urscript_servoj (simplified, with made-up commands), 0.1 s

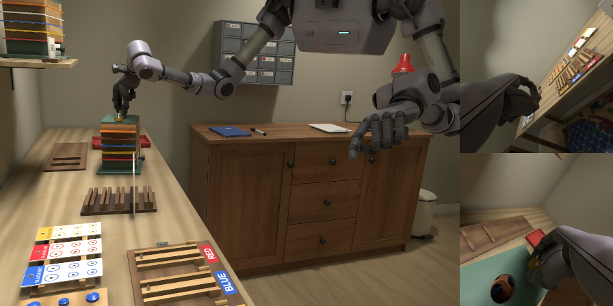R joints 25 22 80 -17 -101 79, 502 -536 194, 0 0 -100, -4 -100 0, 23, tips 15 27 123, 22 65 125, 5 67 125, -11 40 65, -27 38 58. L joints -15 27 124 2 -48 3, 472 388 220, 43 30 -85, -90 25 -36, 0, tips 32 -78 94, 26 -110 121, 5 -40 64, -11 -38 59, -27 -36 54. Torso joints 614. Base. Camera 1122 654 396, -68 -69 -26, -72 69 5
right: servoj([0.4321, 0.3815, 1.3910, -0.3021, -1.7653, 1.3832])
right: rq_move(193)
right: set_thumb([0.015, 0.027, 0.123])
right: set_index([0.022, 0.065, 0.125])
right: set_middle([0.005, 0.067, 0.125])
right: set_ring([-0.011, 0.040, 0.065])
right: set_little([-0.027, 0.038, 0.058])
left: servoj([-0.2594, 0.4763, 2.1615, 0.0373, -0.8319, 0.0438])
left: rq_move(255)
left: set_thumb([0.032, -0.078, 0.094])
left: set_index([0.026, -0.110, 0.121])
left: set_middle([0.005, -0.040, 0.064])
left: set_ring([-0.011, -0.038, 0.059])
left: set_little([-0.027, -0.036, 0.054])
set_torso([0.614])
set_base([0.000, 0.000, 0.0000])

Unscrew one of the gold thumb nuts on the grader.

right: servoj([0.3055, 0.4595, 1.5601, -0.1489, -1.6177, 1.1286])
right: rq_move(241)
right: set_thumb([0.016, 0.044, 0.119])
right: set_index([0.021, 0.056, 0.122])
right: set_middle([0.005, 0.058, 0.121])
right: set_ring([-0.011, 0.040, 0.062])
right: set_little([-0.027, 0.038, 0.056])
left: servoj([-0.2599, 0.4739, 2.1623, 0.0371, -0.8321, 0.0425])
left: set_index([0.027, -0.110, 0.121])
left: set_middle([0.005, -0.040, 0.065])
set_base([0.000, 0.000, -0.0003])
